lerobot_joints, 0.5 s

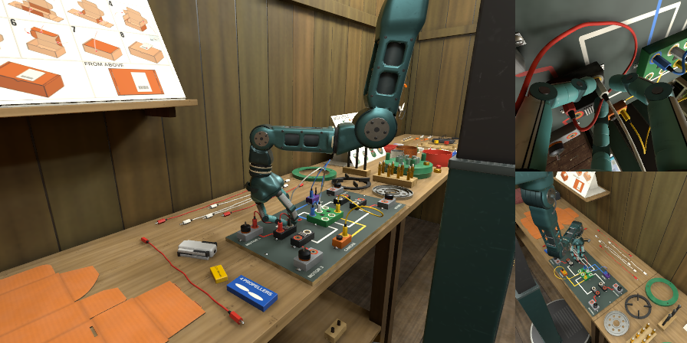R joints -33 1 92 2 -85 163, 291 118 53, -34 -41 -85, -54 -65 53, 20, tips 0 -16 151, 17 10 153, -17 10 153. Torso joints 796. Base. Camera -172 689 396, 69 -68 -27, -71 -71 -3
{"j1.pos": -33.3, "j2.pos": 0.7, "j3.pos": 91.8, "j4.pos": 2.4, "j5.pos": -85.0, "j6.pos": 163.2, "grip.pos": 13, "thumb_x.pos": 0.0, "thumb_y.pos": -15.7, "thumb_z.pos": 151.3, "index_x.pos": 16.9, "index_y.pos": 9.8, "index_z.pos": 152.6, "middle_x.pos": -16.9, "middle_y.pos": 9.7, "middle_z.pos": 153.0, "t1.pos": 795.6, "forward.pos": 0.0, "left.pos": 0.0, "turn_left.pos": 0.0}

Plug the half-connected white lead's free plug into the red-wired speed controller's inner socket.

{"j1.pos": -33.3, "j2.pos": 0.5, "j3.pos": 94.3, "j4.pos": 2.4, "j5.pos": -87.2, "j6.pos": 163.3, "grip.pos": 17, "thumb_x.pos": 0.0, "thumb_y.pos": -25.5, "thumb_z.pos": 154.4, "index_x.pos": 16.5, "index_y.pos": 9.9, "index_z.pos": 152.3, "middle_x.pos": -16.3, "middle_y.pos": 9.9, "middle_z.pos": 152.5, "t1.pos": 795.5, "forward.pos": -0.2, "left.pos": 0.0, "turn_left.pos": 0.0}
